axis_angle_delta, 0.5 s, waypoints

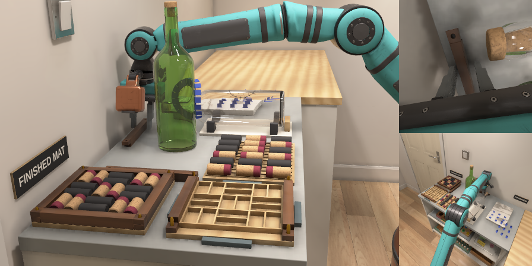R 984 328 24, 8 2 -100, -97 -24 -9, 34. Camera 338 1398 405, 38 -87 -32, -92 -39 -3

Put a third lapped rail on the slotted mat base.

position: -0.1 0.0 0.3; gripper: 0.0
